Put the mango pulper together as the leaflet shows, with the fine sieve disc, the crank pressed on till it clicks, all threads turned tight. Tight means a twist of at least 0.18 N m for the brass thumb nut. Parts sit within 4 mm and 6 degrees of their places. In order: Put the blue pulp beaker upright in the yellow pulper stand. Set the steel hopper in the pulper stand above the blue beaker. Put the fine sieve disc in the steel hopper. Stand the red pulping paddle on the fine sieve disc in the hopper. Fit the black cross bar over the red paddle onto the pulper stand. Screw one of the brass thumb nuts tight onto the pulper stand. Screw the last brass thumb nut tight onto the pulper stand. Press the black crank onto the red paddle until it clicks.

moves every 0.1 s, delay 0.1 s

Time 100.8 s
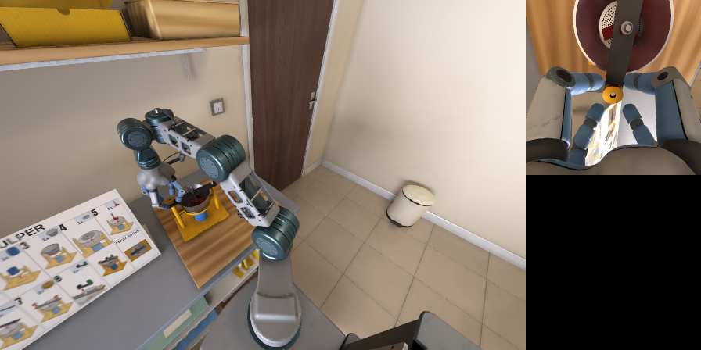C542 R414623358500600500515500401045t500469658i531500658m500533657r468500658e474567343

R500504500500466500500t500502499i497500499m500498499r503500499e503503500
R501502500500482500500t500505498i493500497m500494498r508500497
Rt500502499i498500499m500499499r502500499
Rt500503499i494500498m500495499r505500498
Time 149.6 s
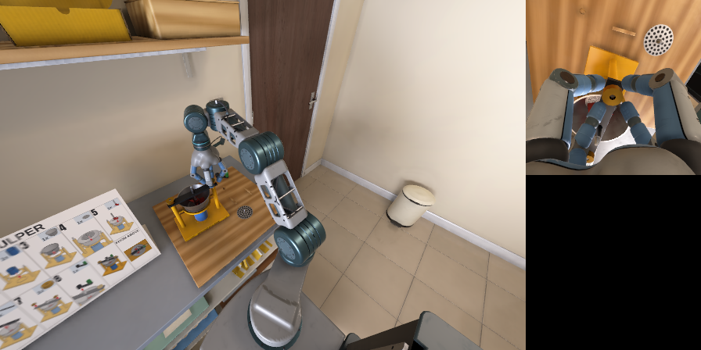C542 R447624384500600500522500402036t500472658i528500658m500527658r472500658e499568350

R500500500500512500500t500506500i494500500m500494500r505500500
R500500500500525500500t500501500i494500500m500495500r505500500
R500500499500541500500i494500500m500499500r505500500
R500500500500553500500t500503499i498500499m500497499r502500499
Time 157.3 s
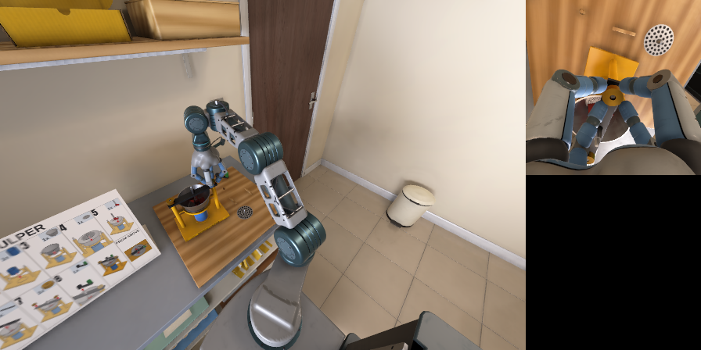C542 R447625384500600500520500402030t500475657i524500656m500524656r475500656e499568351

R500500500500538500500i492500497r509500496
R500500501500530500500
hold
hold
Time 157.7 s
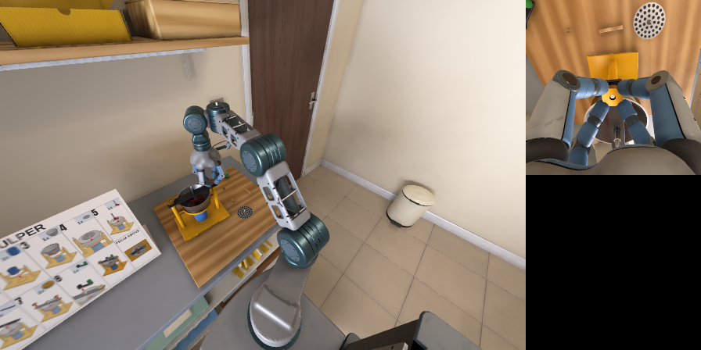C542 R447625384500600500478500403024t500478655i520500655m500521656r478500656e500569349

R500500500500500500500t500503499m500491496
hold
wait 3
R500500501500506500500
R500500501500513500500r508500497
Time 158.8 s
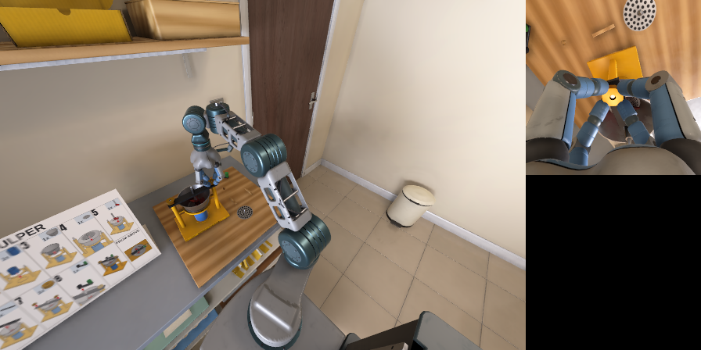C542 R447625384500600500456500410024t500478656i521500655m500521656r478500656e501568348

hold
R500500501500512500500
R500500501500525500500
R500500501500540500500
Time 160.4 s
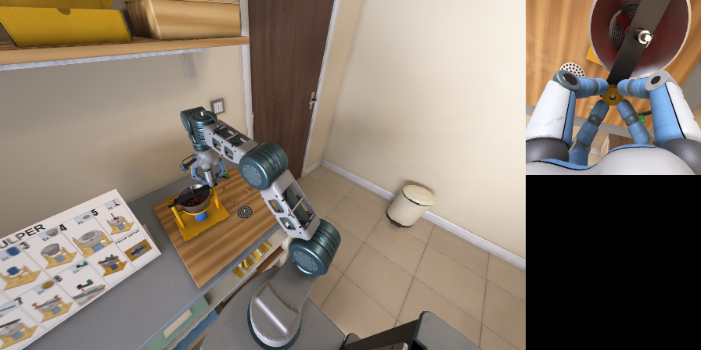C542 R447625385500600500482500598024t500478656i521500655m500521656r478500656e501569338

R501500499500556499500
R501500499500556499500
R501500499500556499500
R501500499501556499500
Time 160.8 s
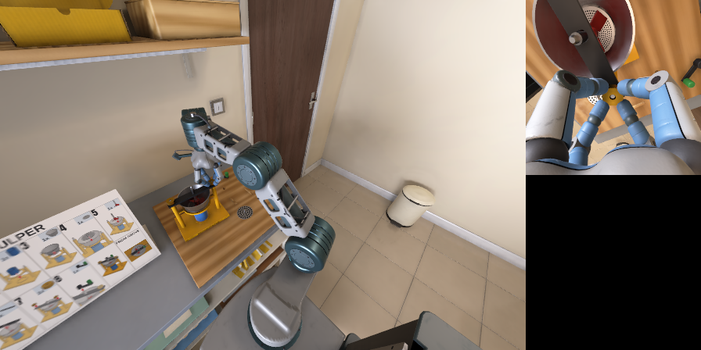C542 R447625384500600500561500579024t500478656i521500655m500521656r478500656e497569338

R500500499500556499500
R500500499500556500500
R500500499500555500500
R500500499500555499500e489498503
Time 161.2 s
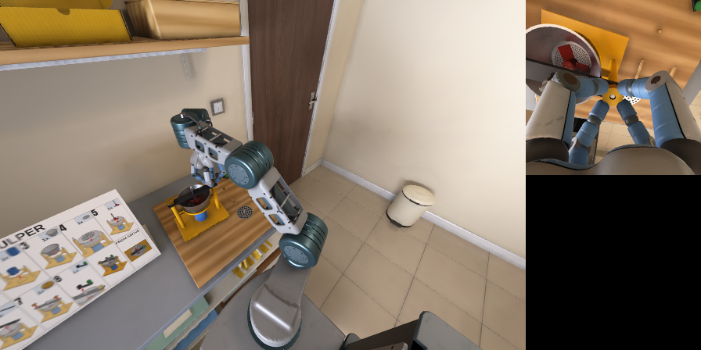C542 R447625384500600500600500507024t500478656i521500655m500520655r478500656e492569339

R500500499500555499500e495498501
R500500499500547499500
R500500500500535500500e498499501
R499500500500520500500
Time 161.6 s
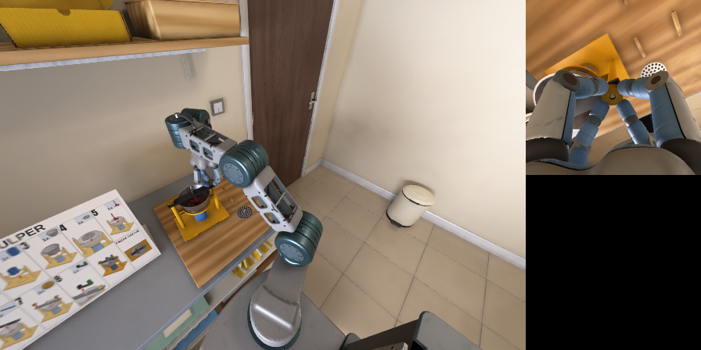C542 R447625384500600499579500438024t500478656i521500655m500520655r478500656e489569340

hold
Rm500492497
hold
Ri494500497m500493497r506500497
Rt500501500i497500499m500497499r503500499
R500500500500499500500t500499500i501500500m500501500r499500500
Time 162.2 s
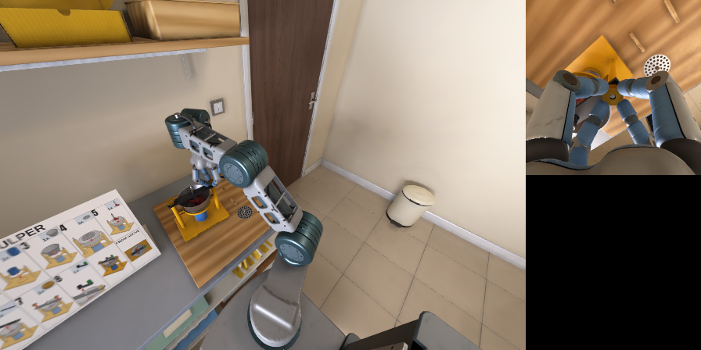C542 R447625384500600500571500430024t500478656i521500655m500520656r478500656e488569340

R500500500500498500500t500497500i503500500m500503500r497500500
R500500500500496500500t500495500i505500500m500505500r495500500
R500498500500488500500t500490501i512500501m500512501r489500501
R500496500500477500500t500491501m500511501
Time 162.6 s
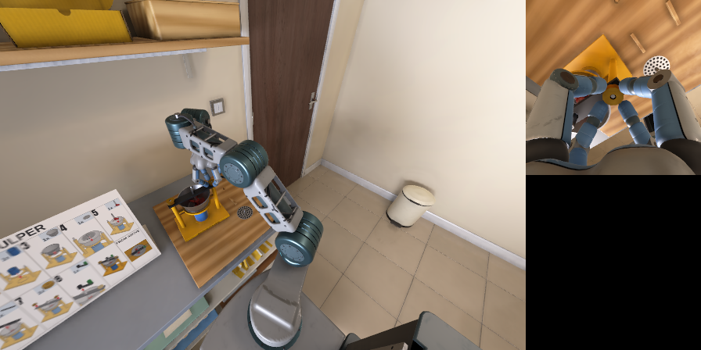C542 R447625384500600500575500433032t500473656i525500656m500524656r474500656e489569340

R500496500500462500500i508500501r493500501
R500497501500450500500t500497501i504500501m500504501
R500498500500444500500r498500500
R500499500500442501500
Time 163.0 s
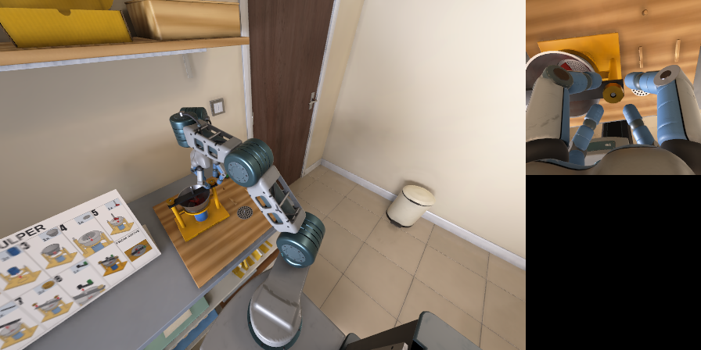C542 R447624385501600500599499489050t500465657i534500657m500534657r466500657e492567339

R500499500500442501500m500501500
R501499500500442501500
R500499500500442501500
R500500500500442500500
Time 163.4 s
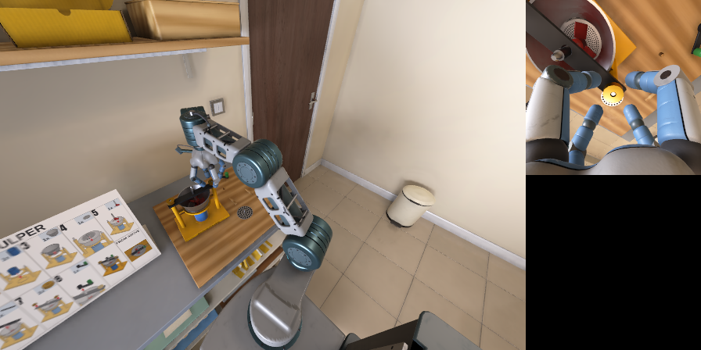C542 R447624384500600500572499569052t500465658i535500657m500535658r465500657e497567337

R500499501500442500500
R499499501499442500500
R500499501499445500500e508507508
R500499501500449500500
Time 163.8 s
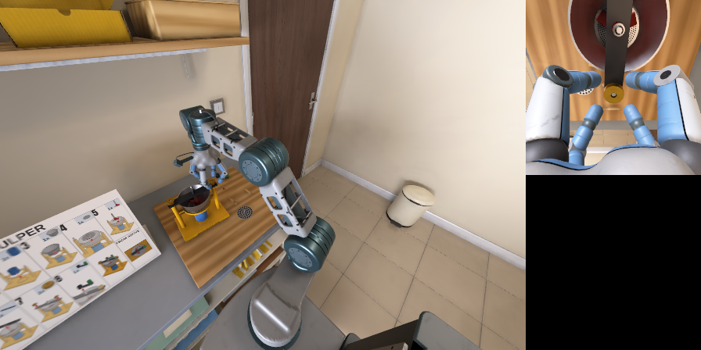C542 R447624384500600500494500600052t500465658i535500657m500535658r465500657e501566338

R501498501500450500500
R500500500500447500500
R499502500499443500500
R500502500499442500500
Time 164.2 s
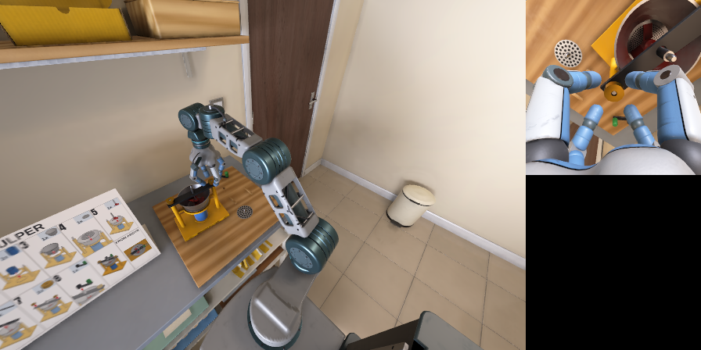C542 R447623385500600500418500557052t500465658i535500657m500535658r465500657e503567342

R500500500500442500500
R500500499500442500500
R499501499499442500500
R500501500499442500500
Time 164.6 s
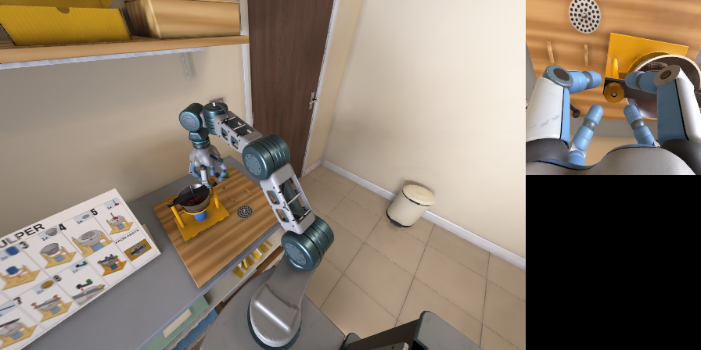C542 R447623385500600500401500485052t500465658i535500657m500535658r465500657e502567344

R500500500500442500500
R500500500500442500500
R500501500500442500500t500506500i495500500m500495500r504500500
R500502500500442500500
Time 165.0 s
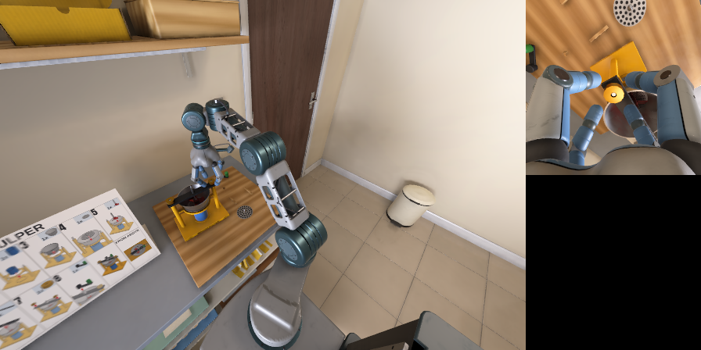C542 R447623385500600500458500409050t500466658i534500657m500535658r465500657e500567349

R500502500500448499500t500506500i495500500m500495500r504500500e496502505
R500504500500459499500i497500500m500496500r504500500
R501503500500473500500t500504499i496500499m500496499r504500499e501503501
R500502500499488500500t500500499i499500500m500498500r502500500
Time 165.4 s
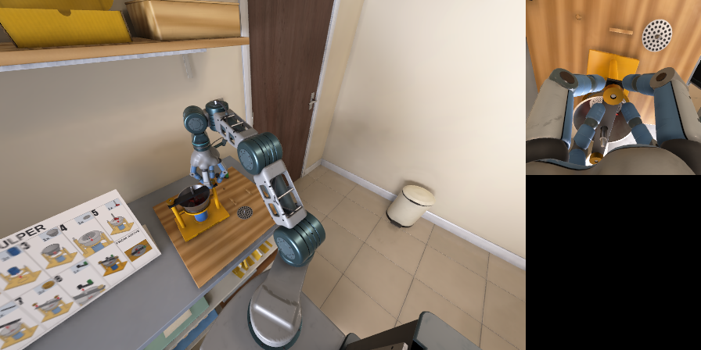C542 R447625385500600500516500401039t500472658i529500657m500529657r470500657e498569351

Rt500499500
hold
hold
Rt500505500i496500500m500495500r504500500
R500500500501502500500
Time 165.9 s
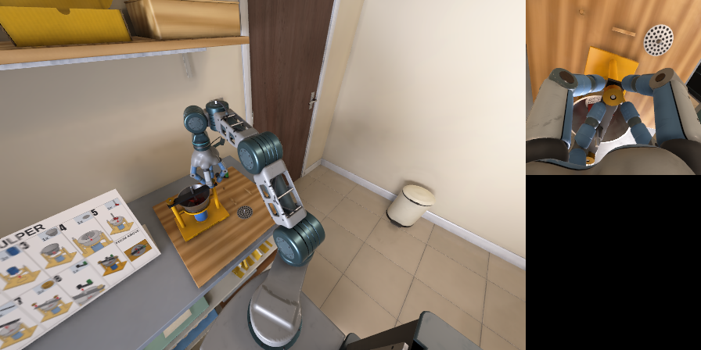C542 R447625384500600500521500402037t500471658i529500657m500528657r471500657e498568351

R500500500500511500500t500505500i496500500m500495500r504500500
R501500500500523500500t500505500i496500500m500495500r504500500
R500500500500536500500t500505500i496500500m500495500r504500500
R500500500500547500500t500505500i496500500m500499500r504500500
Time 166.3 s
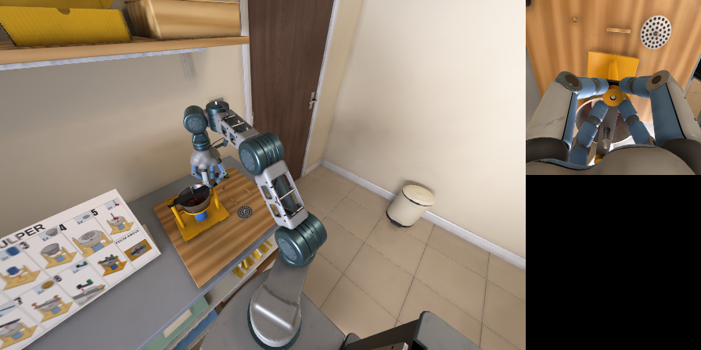C542 R447625384500600500497500400026t500478658i523500657m500523658r476500657e499568350

R500500500500552500500t500500499i496500500m500500499r501500500
R500500500501553500500t500502499i499500500m500497499
R500500499501552500500t500505498i495500498m500491497r505500498
R500500500500552500500t500509497i491500496m500486495r510500496
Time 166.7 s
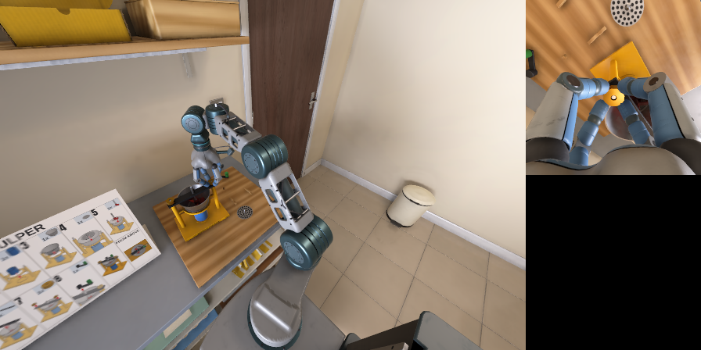C542 R447625385500600500428500430025t500479658i522500658m500523658r477500658e501569347

R500500500500553500500t500510496i488500494m500485493r513500494
R500500500500553500500m500485493
R500499500501552500500r511500495
R500499500501552500500
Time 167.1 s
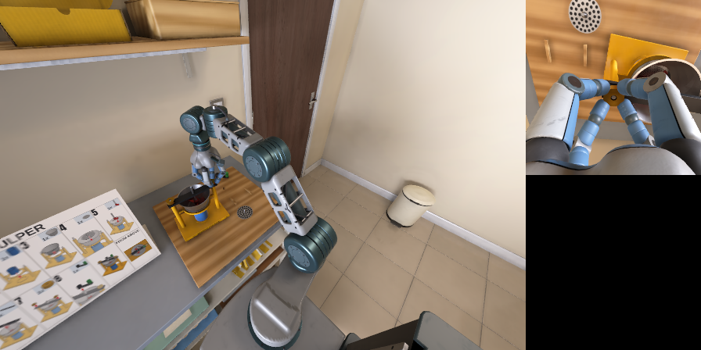C542 R447625384500600500400500501023t500480658i521500657m500522658r479500657e503568343

R500499500500553500500
R500499500500553500500
R500499500501553500500
R500499500501550500500
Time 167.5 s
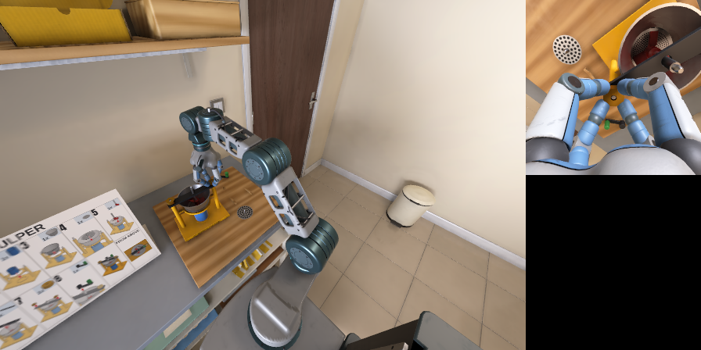C542 R447625384500600499431501572023t500480658i521500657m500522658r479500657e503567340

R500499501500540500500
R500499501500529500500
R500499500500524500500
R500499500500523500500
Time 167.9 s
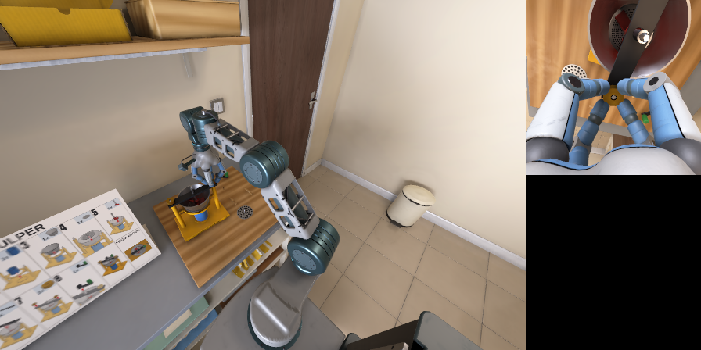C542 R447625384500600499484501599023t500480658i521500657m500522658r478500657e501569338

R500499500501523500500
R501499500501523500500
R501499500500523500500
R501499500500523500500
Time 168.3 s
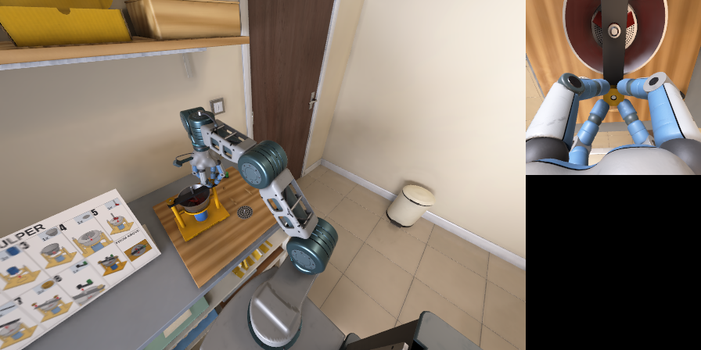C542 R447625384500600500514500599023t500480658i521500657m500522658r478500657e501568338

R501499500500523500500
R501499500500523500500
R501499500500523500500
R500499500501523500500
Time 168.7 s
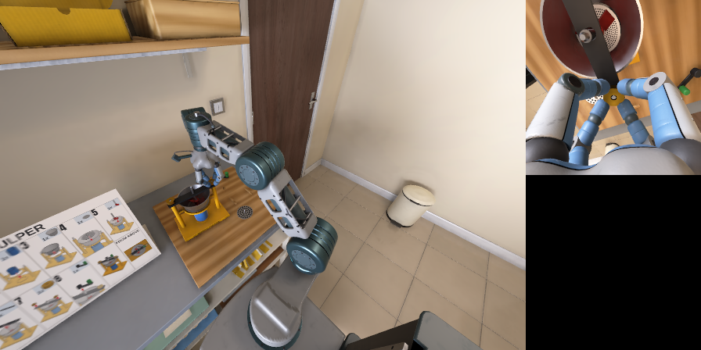C542 R447625384500600499547500588023t500480658i521500657m500522658r478500657e499569338

R500499500501523500500
R501499500500523500500
R500500500500500500500
hold
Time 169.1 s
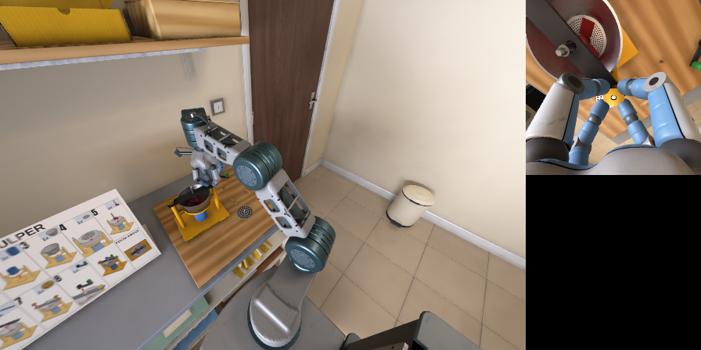C542 R447625384500600500571500570023t500480658i521500657m500522658r478500657e497569337

hold
hold
hold
R500500500500501500500
R500500500500506500500
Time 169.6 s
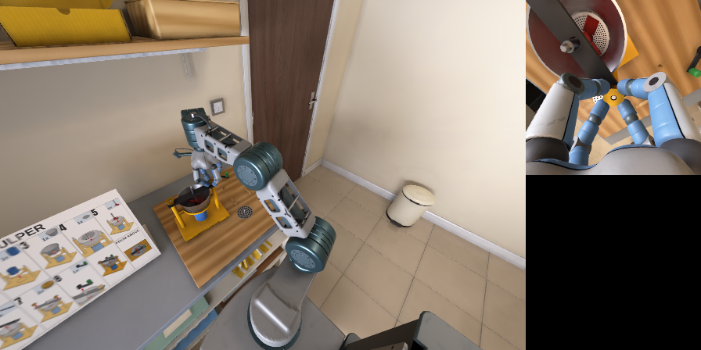C542 R446625384500600500565500576023t500480658i521500657m500522658r478500657e497569337

R500500500500512500500
R500500500500515500500
R500500500500515500500
R500500500500510500500
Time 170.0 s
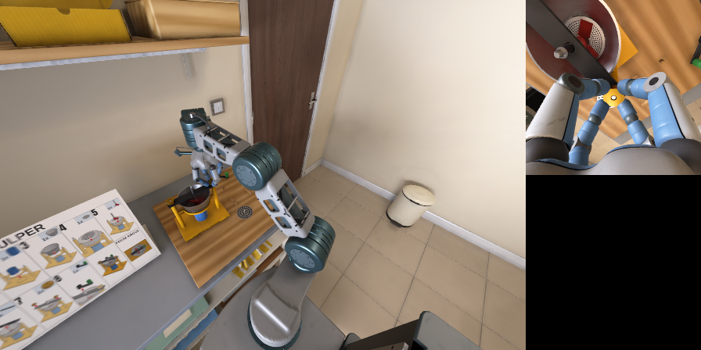C542 R446625384500600500575500567023t500480658i521500657m500522658r478500657e497569337

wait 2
Rt500507497i491501496m500489495r509501496
Rt500502499i497500499m500496499r503500499
R500499500t500499500i501500500m500501500r499500500
Rt500497500i503500500m500503500r497500500
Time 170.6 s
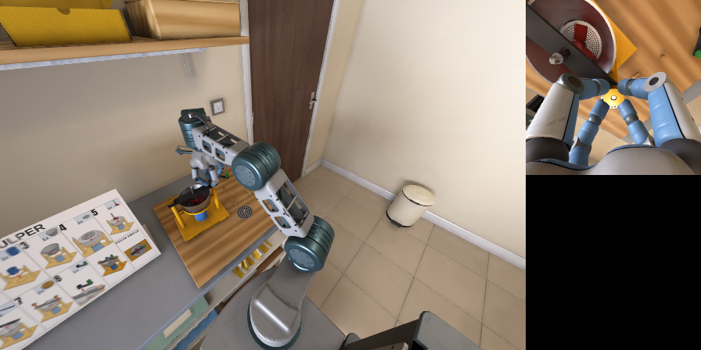C542 R446625384500600500580500561024t500480658i521500657m500522658r478500657e496569337

R500500500t500495500i505500500m500505500r495500500
Rt500487500i513500500m500511499r487500500
Rt500489499i509500500m500509499r491500500
Rt500494499m500505499r495500500
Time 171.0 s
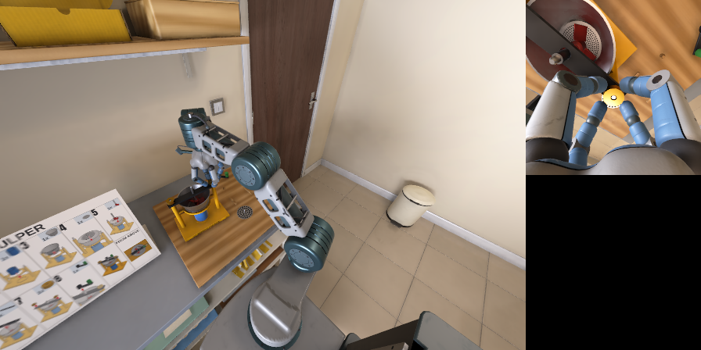C542 R446625384500600500580500560036t500473658i527500657m500528658r472500658e496569338

hold
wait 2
R500499500
R500497500
R500488500
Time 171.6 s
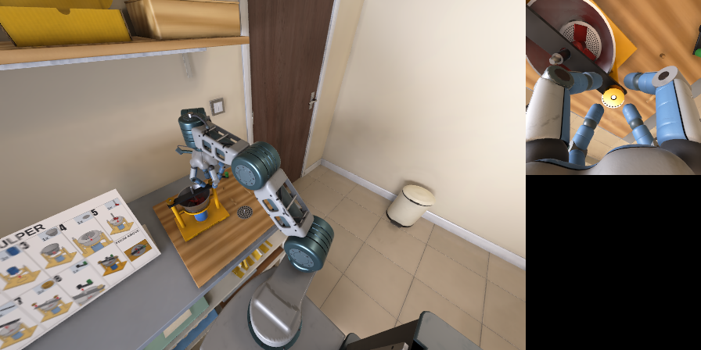C542 R446625384500600500580500560047t500467657i533500657m500533657r467500658e496569337

R500480503t500504500i497500500m500497500r504500500
R497481514t500502500i495500499m500495499r505500499
R494485526501500500500t500503500i497500500m500497500r503500500
R492498537i496500499m500496499r504500499
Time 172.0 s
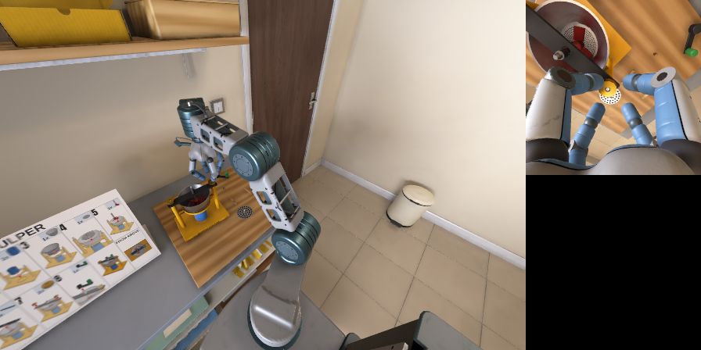C542 R446617389499600500580500560042t500469657i530500657m500530657r470500657e495563339

R490514547502500500500t500505498i492500497m500492497r508500497
R490527555t500501499i498500499m500498499r503500499
R490532557502500501500t500499501i503500501m500503501r497500501
R490534555r495500502
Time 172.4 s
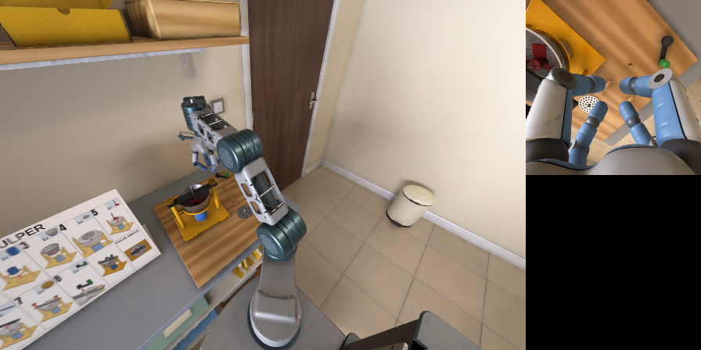C542 R441624409499600501580500560034t500472656i525500655m500525655r475500656e485566350

R490534554502500501500
R490535552503501501500
R490536549
R493532540503500501500
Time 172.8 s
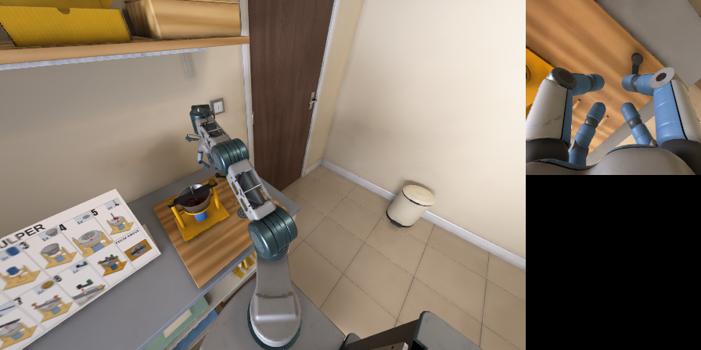C542 R437639431499600503580499560040t500470658i529500657m500530657r471500657e475582366

R495528528
R498518515
R500507507
hold
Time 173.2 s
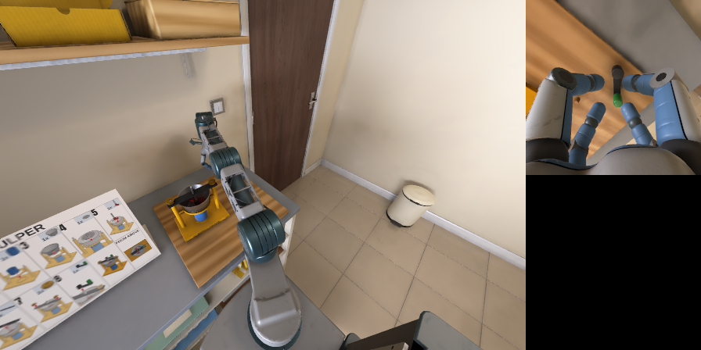C542 R435649440498600505580499560040t500470658i529500657m500530657r471500657e468594373

hold
R500502501
R499512503
R498523505
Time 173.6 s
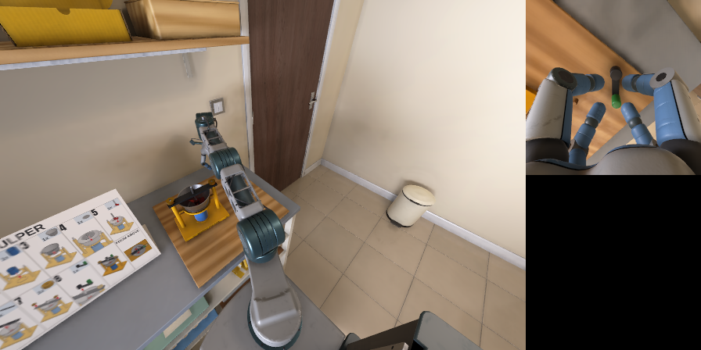C542 R435649441498600506580498560040t500470658i529500657m500530657r471500657e468595374

R498533506
R497537506
R498531504
R499522501
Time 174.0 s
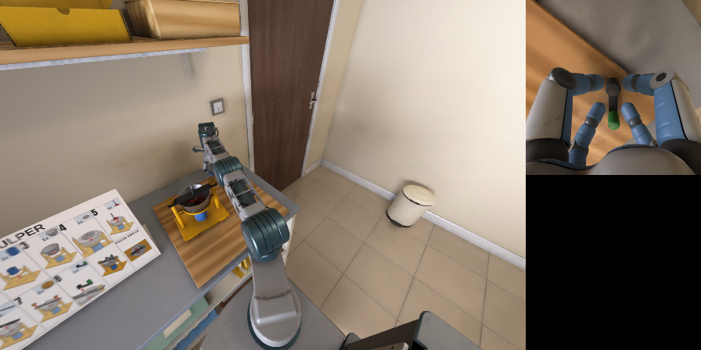C542 R434664443498600505580498560040t500470658i529500657m500530657r471500657e468607376

R500511500
hold
hold
hold
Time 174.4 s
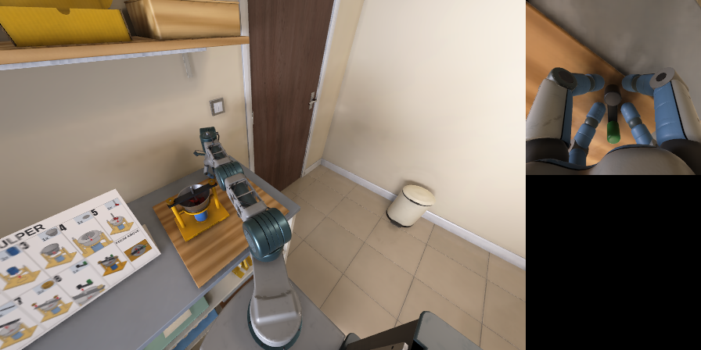C542 R434668444498600506580498560040t500470658i529500657m500530657r471500657e468613377

Rt500505500i496500500m500496500r505500500
hold
Rt500506500i496500500m500496500r505500500
Rt500506500i496500500m500496500r505500500
Rt500506500i496500500m500496500r505500500
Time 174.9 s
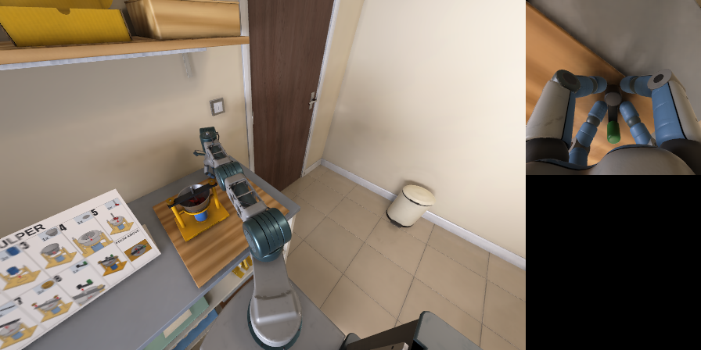C542 R434668444498600506580498560032t500475658i526500657m500526657r475500657e468613377

Rt500506500i496500500m500496500r505500500
Rt500506500i496500500m500496500r505500500
Rt500506500i496500501m500496501r505500500
Rt500500499i496500500m500501500r500500499
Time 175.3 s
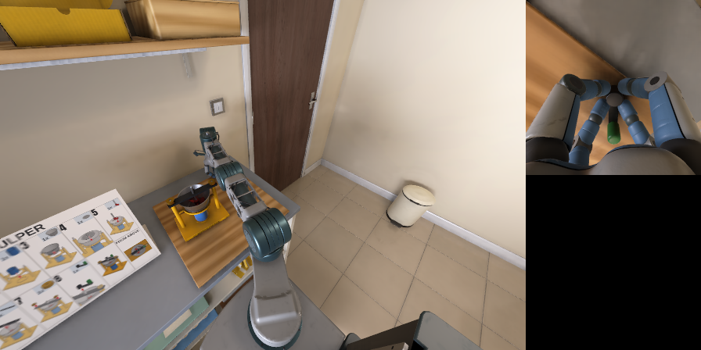C542 R434668444498600506580498560021t500482658i521500657m500522658r480500658e468613377

Rt500504498i498500499m500496498r504500498
Rt500508496i492500496m500490495r510500495
Rt500509496i490500495m500488495r513500495
Ri490500495m500488495
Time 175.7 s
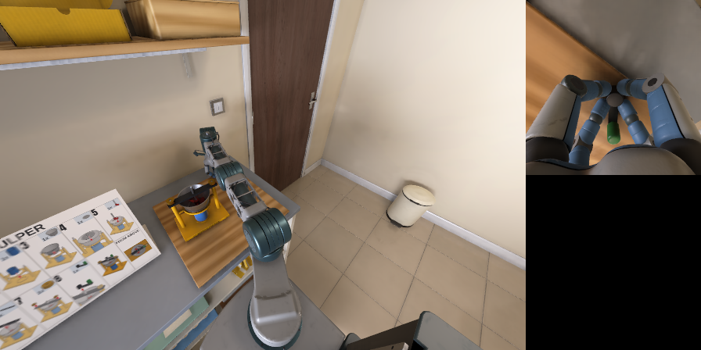C542 R434668444498600506580498560020t500483658i520500657m500522657r481500657e468613377

Rr511500495
R500498499
R500489497500499500500
R500477492500497500500
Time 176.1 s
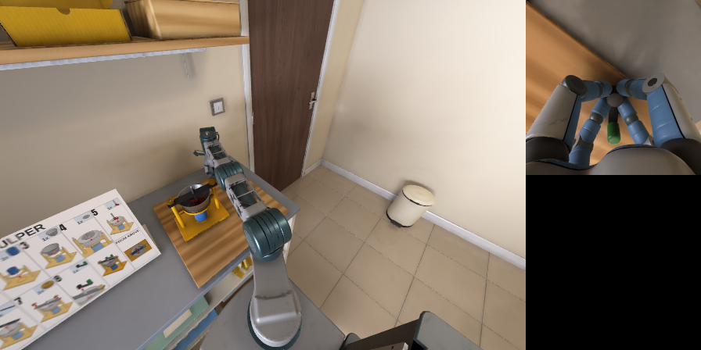C542 R434667443498600506580498560019t500484658i519500657m500522657r482500658e469612377

R499467479500492500500
R499462464500488500500
R499458454500485500500
R499456450499483500500t500509496i488500494m500486493r513500493
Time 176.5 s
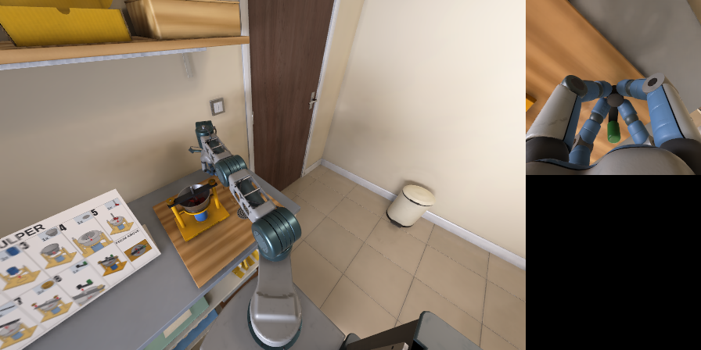C542 R433653432497600506571498570019t500484657i519500657m500522657r482500658e476596368

R498455449499483500500t500510495i487500493m500484492r515500492
R498455448499483500500i486500493
R498455448499483500500
R497456448499483500500m500484492
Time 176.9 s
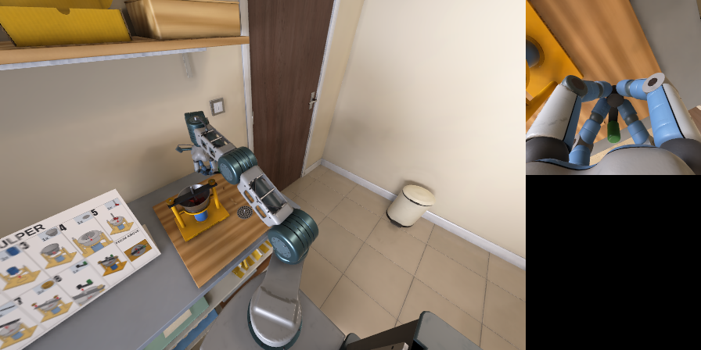C542 R433636413495600505554498584018t500484657i519500657m500522657r482500657e482584357

R497457448499483499500
R498458447499483499500
R498461446499483500500
R498467448499484500500
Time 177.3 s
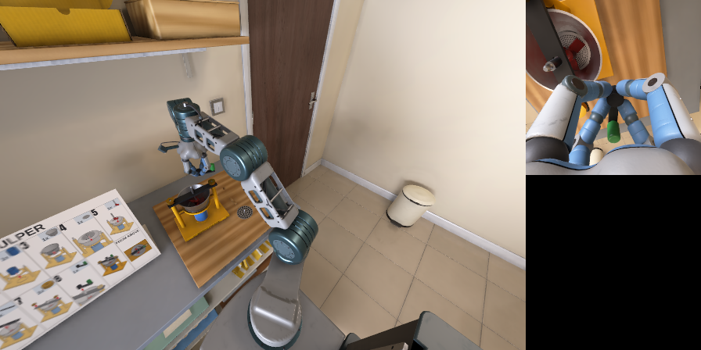C542 R432618391495600504532498595018t500484657i519500657m500522657r482500657e489566343

R498483458499487499500
R497499471499491499500
R498504486499495500500
R500502495t500508496i489501494m500486493r513501493
